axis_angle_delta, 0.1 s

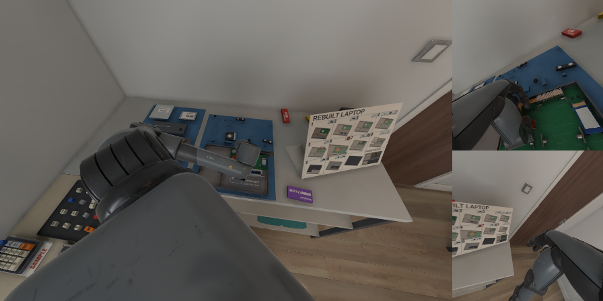R 581 -242 430, 0 0 -100, 100 0 0, 96, tips 17 -13 122, 29 106 123, 6 107 125, -18 107 121. L 449 299 32, 9 -1 -100, -54 -84 -4, 7, tips 16 -30 107, 25 -63 109, 6 -43 75, -13 -41 66. Base. Head 48 55. Camera 99 53 661, 39 43 -82, 74 -68 0

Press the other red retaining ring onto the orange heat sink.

right position: 0.0 0.0 0.0
left position: -0.1 0.0 -1.1; rotation: 0.12 0.94 0.31 0.1; gripper: 0.7; thumb: 0.0 0.1 0.1; index: 0.0 0.0 0.0; middle: 0.0 0.0 0.0; ring: 0.0 0.0 -0.1
base: 0.0 0.0 0.0
head: -0.1 0.0
